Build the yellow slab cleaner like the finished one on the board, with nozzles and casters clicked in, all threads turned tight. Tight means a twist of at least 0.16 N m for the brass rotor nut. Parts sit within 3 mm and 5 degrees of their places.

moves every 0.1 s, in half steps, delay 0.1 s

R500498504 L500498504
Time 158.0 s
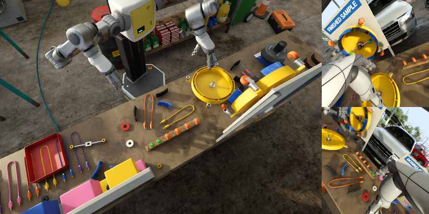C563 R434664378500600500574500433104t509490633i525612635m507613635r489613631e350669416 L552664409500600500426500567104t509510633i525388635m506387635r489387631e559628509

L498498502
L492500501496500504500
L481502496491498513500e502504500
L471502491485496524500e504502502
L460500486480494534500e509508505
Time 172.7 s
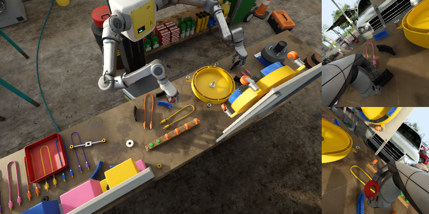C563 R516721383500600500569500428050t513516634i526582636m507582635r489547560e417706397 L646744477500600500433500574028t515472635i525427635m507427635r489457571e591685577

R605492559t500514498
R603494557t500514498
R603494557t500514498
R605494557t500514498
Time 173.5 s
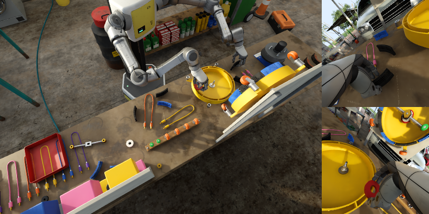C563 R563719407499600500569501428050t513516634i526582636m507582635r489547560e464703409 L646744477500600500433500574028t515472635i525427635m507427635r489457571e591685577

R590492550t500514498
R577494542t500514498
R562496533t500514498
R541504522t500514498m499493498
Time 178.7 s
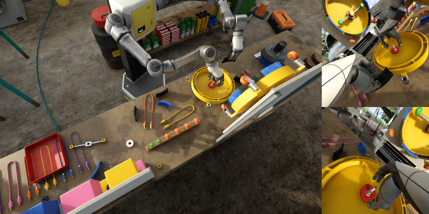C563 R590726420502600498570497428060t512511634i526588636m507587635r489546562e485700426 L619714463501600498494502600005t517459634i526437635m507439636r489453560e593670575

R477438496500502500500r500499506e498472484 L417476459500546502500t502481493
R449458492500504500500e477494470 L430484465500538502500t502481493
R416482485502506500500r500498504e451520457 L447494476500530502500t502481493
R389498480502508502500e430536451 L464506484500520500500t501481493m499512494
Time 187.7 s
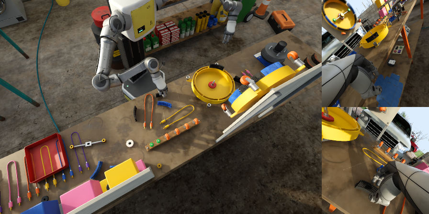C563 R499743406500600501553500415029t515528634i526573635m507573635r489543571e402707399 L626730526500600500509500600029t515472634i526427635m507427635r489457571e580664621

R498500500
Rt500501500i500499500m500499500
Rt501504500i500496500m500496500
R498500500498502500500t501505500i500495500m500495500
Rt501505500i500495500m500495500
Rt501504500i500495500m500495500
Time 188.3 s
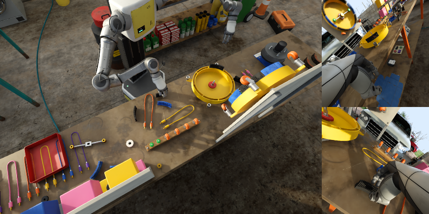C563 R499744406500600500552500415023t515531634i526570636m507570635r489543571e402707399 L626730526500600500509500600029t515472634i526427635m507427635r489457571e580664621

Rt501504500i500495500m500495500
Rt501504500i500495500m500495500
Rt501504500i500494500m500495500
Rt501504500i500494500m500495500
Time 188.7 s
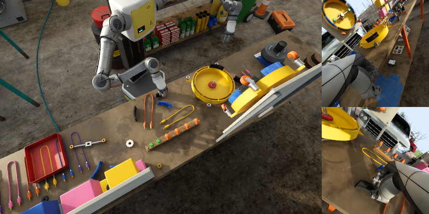C563 R499744406500600500552500415011t516536634i526564636m507564635r489543571e402707399 L626730526500600500509500600029t515472634i526427635m507427635r489457571e580664621

Rt500502500i500494500m500495500
Ri500498499m500499499
Rt501511497i499496498m500497498r500500499
Rt502519493i498493496m499494496r500500497
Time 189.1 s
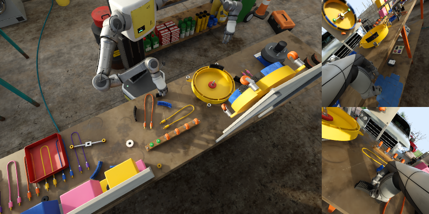C563 R499743406500600500552500415007t516536635i526559636m507560636r489543571e402707399 L626730526500600500509500600029t515472634i526427635m507427635r489457571e580664621

Rt502522491i497491496m499491495
Rt502520492r500500497
R498496502t502519493i498488496m500490496r500500497
R498492502t502519493i498488496m500491496r500500497
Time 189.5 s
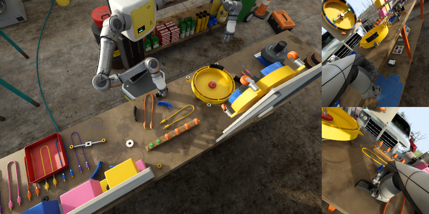C563 R499744406500600500552500415005t517540634i525561635m506560635r489543568e402707399 L626730526500600500509500600029t515472634i526427635m507427635r489457571e580664621

R498488500t502519493r500501497
R498484498t502519493r500501497
R498478500t502519493r500501497e505484491
R498470500t502519493r500501497
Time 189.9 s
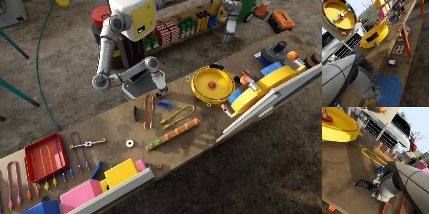C563 R499742406500600500552500415005t517539634i526560636m507560635r489544564e402706398 L626730526500600500509500600029t515472634i526427635m507427635r489457571e580664621

R502462504500502500500t502519493
R511456509500506500500t501519493r500501498
R530448519500512500500t501519493r500502499
R551440529500516500500t501519493e599468485
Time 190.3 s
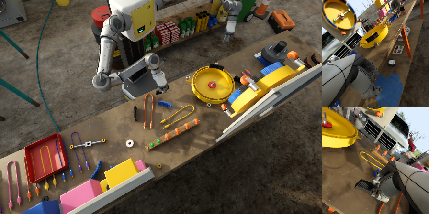C563 R500734407500600500550500414005t517539634i526560636m507560635r489545561e406703396 L625730526500600500509500600029t515472634i526427635m507427635r489457571e580664621

R571440540500518500500t501519493e621430481
R584442549500520500500t501519493e633402485
R592446552500520500500t501519493e636390497
R594452554500520500500t501519493e638386515
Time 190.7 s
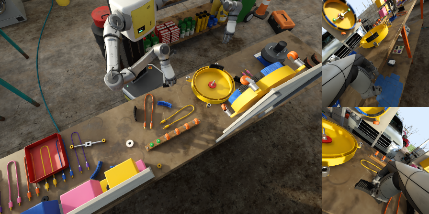C563 R515722415500600500538500408005t517539634i526560636m507560635r489547560e430690393 L626730526500600500509500600029t515472634i526427635m507427635r489457571e580664621

R595460556500520500500t501519493e632384530
R597464556502520500500t501519493e621384543
R596468554502520498500t501519493e615394558
R596472554500520498500t501519493e611402572
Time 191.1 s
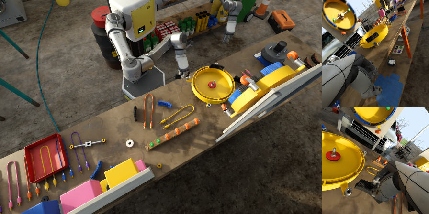C563 R536714426499600500524500403005t517539634i526560636m507560635r489547560e458665398 L626730526500600500509500600029t515472634i526427635m507427635r489457571e580664621

R586478551500518498500t501519493e597420576
R573484544500514498500t501519493e579434574
R556496532500512498500t501519493e559454562
R536506520502510498500t501519493e541470548
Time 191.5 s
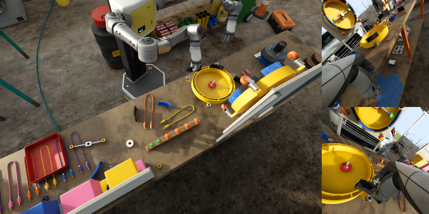C563 R556710437499600499510499401005t517539634i526560636m507560635r489547560e479647414 L626730526500600500509500600029t515472634i526427635m507427635r489457571e580664621

R519508510t501519493e525484529
R504504504t501519493
Rt501519493
Rt501519493
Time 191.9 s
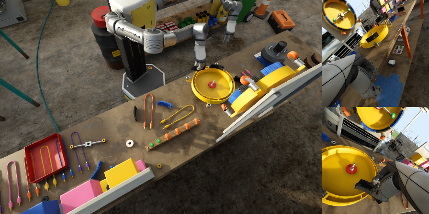C563 R561712439499600500505500400005t517539634i526560636m507560635r489547560e485642420 L626730526500600500509500600029t515472634i526427635m507427635r489457571e580664621

Rt501519494
Rt501519494i498489496 B503501497
Rt501519493 B511503489
Rt501520493 B522505479
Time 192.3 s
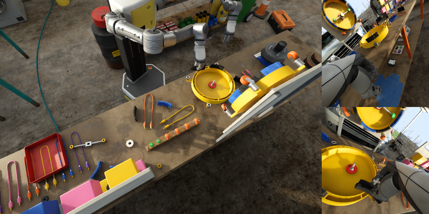C563 R561711439500600500505500400005t517539634i526560636m507560635r489547560e484642420 L626730526500600500509500600029t515472634i526427635m507427635r489457571e581664621

R501502494500500500500t501520493 L501502494500498500500 B532507471
R503504494t501519493 B540508464
Rt501519493 B546509457
Rt501519493 B549510454
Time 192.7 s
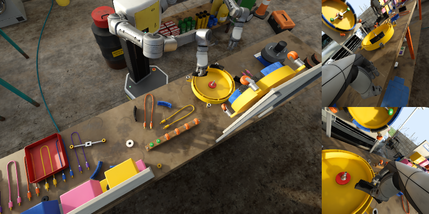C563 R564712423500600500497500400005t517539634i526560636m507560635r489547560e485643410 L635730504500600499516501599029t515472634i526427635m507427635r489457571e597664602

Rt501519493 B551510453
Rt501519493 B549510454
Rt501519493 B545509457
Rt501519493 B540508462
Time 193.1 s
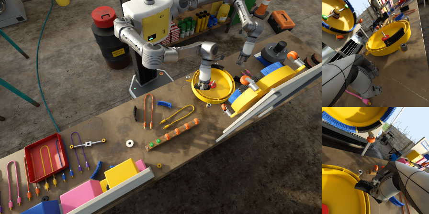C563 R564712396500600500484500401005t517539634i526560636m507560635r489547560e485642394 L646730466500600500530500595029t515472634i526427635m507427635r489457571e622664569

Rt501519493 B532507470
Rt501519493 B523505478
Rt501519493 B512503488
Rt501519493
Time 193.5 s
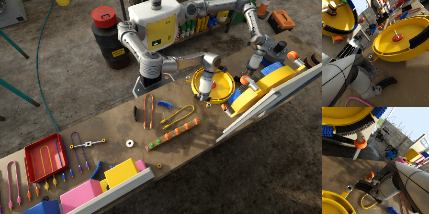C563 R562712377500600500474500403005t517539634i526560636m507560635r489547560e482642383 L650730439500600500539500592029t515472634i526427635m507427635r489457571e636663545

Rt501519493
Rt501519493
Rt501520493
Rt501520493
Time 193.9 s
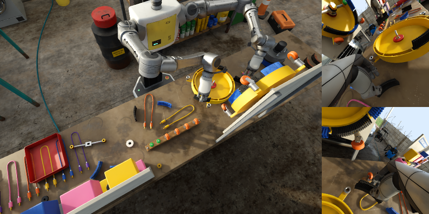C563 R561711377500600499474500404005t517539634i526560636m507560635r489547560e482642382 L650729439500600499539501592029t515472634i526427635m507427635r489457571e637663543

Rt501519493
Rt501519493
Rt501519493
Rt501520493
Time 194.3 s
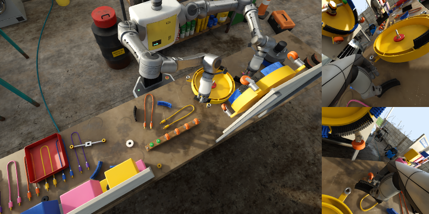C563 R562712376500600500474500404005t517539634i526560636m507560635r489547560e483642382 L650730438500600500539500592029t515472634i526427635m507427635r489457571e637664543

Rt501520493
R504494504t501519493 L498504498
R515486512498500500500t501519493 L496512498
R535484524t501520493 L494526499500502500500
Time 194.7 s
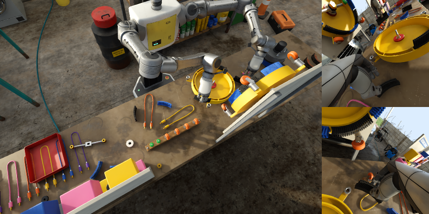C563 R562711376500600500474500404005t517539634i526560636m507560635r489547560e483642382 L650730438500600500539501592029t515472634i526427635m507427635r489457571e637664543

R556492536496502500500t501520493 L494540499
R567498543496502500500t501520493 L496544498
R561496540496502498500t501519493 L496540498502502498500
R541498528t501519493m499491496 L494530499
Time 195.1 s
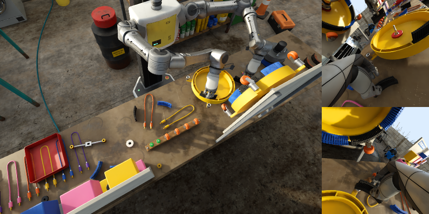C563 R573710383499600498473497404005t517539634i526560636m507560635r489547560e495643389 L650738437500600500540500592029t515472634i526427635m507427635r489457571e637668541

R522508516498500498500t501520493 L494516501
R509512507t501520493e520508514 L496508500
R500506504t501520493
Rt501519493
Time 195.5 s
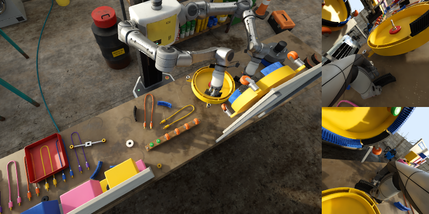C563 R580711387499600496472496404005t517539634i526560636m507560635r489547560e502645394 L649743437501600500541499591029t515472634i526427635m507427635r489457571e637670540

Rt501519493
Rt501519493
Rt501520493
Rt501520493
R496498500t501519493
Rt501519493
Rt501519493
Rt500520493
Rt500520493
R498498502498500502500t500519493 Lt500498500i500501500m500502500
